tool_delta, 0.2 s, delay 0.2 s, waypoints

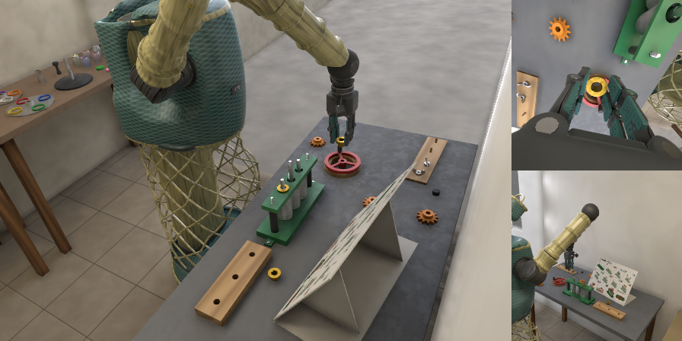R 200 670 1060, 1 100 0, -87 1 50, 31. Base. Camera 862, -6 59 81, 100 10 0

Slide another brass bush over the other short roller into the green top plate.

R541526480500500499469 B500500500
